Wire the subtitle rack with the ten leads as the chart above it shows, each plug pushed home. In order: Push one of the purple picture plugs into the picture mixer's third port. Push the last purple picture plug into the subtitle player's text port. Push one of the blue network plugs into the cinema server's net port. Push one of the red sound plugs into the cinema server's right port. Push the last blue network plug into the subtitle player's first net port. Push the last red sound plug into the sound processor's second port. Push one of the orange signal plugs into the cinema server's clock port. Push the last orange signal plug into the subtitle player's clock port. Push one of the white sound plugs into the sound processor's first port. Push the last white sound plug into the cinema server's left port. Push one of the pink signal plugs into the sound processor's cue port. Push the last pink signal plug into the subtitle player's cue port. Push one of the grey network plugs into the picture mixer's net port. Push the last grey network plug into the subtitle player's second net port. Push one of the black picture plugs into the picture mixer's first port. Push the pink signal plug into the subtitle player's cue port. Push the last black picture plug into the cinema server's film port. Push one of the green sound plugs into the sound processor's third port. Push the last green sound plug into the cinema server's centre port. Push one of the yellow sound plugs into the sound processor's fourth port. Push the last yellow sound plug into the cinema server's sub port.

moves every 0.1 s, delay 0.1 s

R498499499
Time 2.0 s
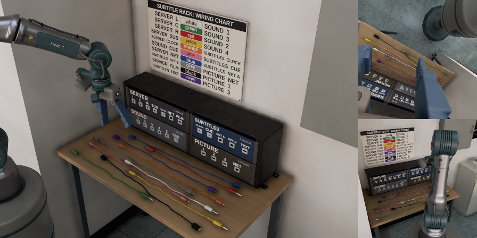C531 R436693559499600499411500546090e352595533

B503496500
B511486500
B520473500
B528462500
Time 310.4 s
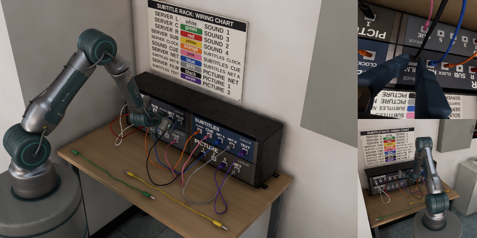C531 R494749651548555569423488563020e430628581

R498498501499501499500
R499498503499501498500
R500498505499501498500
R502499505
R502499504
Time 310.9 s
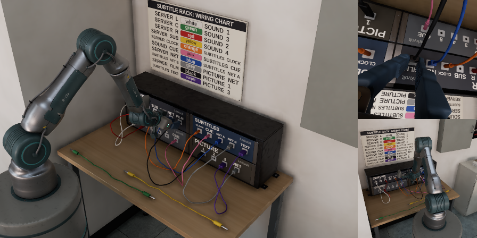C531 R495749653550554567424490564020e430628583

R503498504
R502498504
R503498504
R502498504
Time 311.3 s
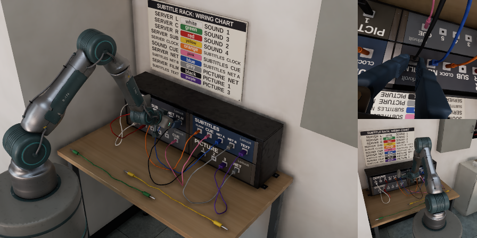C531 R496749654550555567424490565020e430628583

R498499500
hold
hold
hold
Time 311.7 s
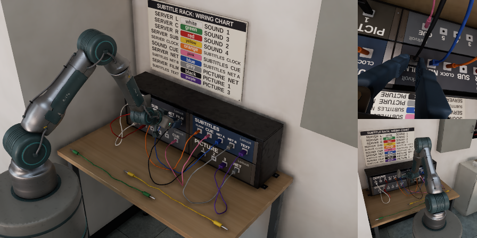C531 R496749654550554567424490564020e430629583

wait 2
R498498500
R500498502
R501498504
R503498506
R504497508
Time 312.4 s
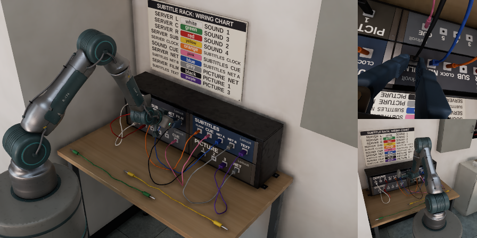C531 R496749654550555567424490565020e430629583

R505497509
R505497509
hold
hold
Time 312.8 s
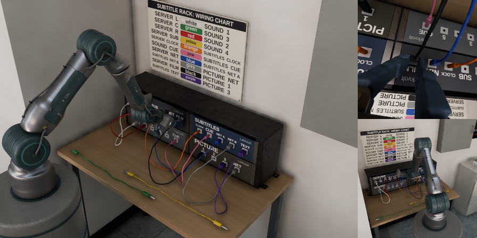C531 R497749655550556566424490565020e430629584

hold
hold
R500498503501499499510
R497498501
R496498500
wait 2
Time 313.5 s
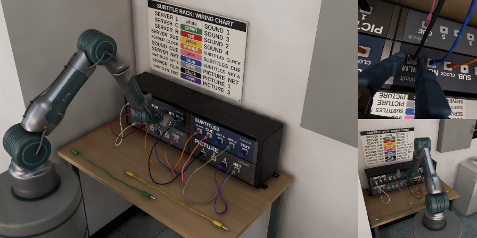C531 R496749656550555567424491564030e430629584

R497497497
R490492490
R481486481
R472478470
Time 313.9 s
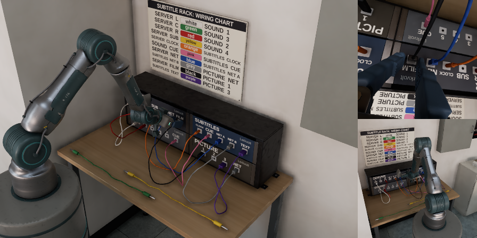C531 R494748653550555567424490564030e428625581

R469477464500501500500
R474481465500506501500
R481490469499512502494
R486499472498517502500
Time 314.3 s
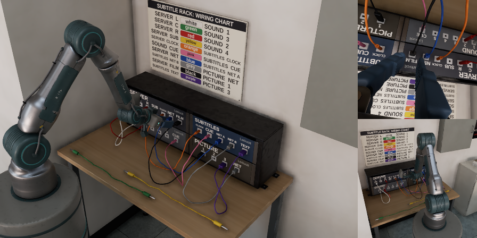C531 R483740639553555565427490568030e419616574

R488505471498519503500
R489508470498519503500
R490510469499520503500
R491512469499520503500
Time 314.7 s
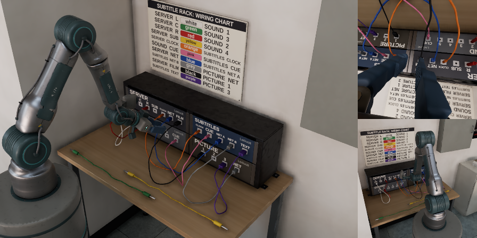C531 R479742628565559548447489584024e414614576

R491513469499520503500
R491514469499520503500
R491514470499519503500
R492514470499519503500
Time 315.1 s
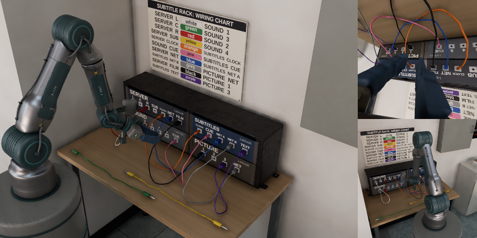C531 R476747615573562529472488595024e412615580

R492514470500520503500
R491515470500520503500
R491516470500520503500
R491516470500519503500
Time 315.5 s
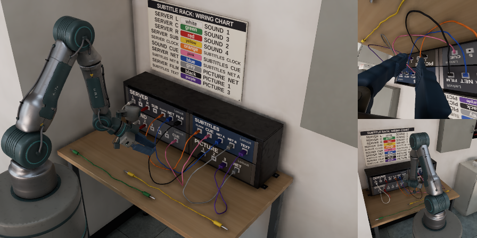C531 R473753603575565509499488599024e412618585

R491516471501519503500
R491516472501519503500
R491517472501519503500
R492518473501519503500
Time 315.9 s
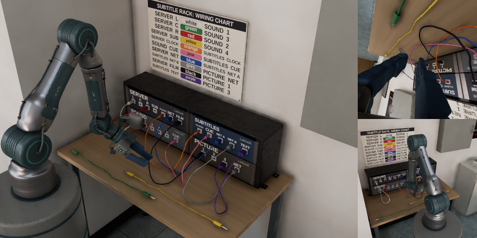C531 R469760592572569490526487596024e415622589

R492519473501520503500
R492521475502520502500
R492523479502519502500
R494521485502516502500
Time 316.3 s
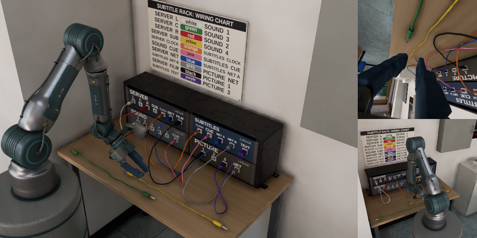C531 R466769581565571473551486585024e419629594

R496516492501512502500
R498508496501507501500
hold
hold
